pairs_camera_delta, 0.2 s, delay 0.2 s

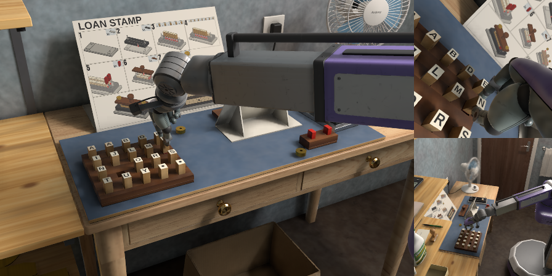R -98 1 994, 11 83 55, -43 -46 78, 0, tips 15 36 121, 16 64 123, 7 32 74, -8 28 67, -17 30 58. Base. Camera 566, 1 -87 -50

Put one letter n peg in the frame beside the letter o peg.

position x=+49 y=-66 z=-11 rotation rx=-0.2 ry=-10.2 rz=-7.2 thumb thumb_x=+2 thumb_y=+12 thumb_z=-4 index index_x=+2 index_y=-13 index_z=-3 middle middle_x=+0 middle_y=+0 middle_z=-3 ring ring_x=+0 ring_y=+0 ring_z=-2 little little_x=+0 little_y=+1 little_z=-1 | base forward=+0 left=+0 turn_left=+0.0
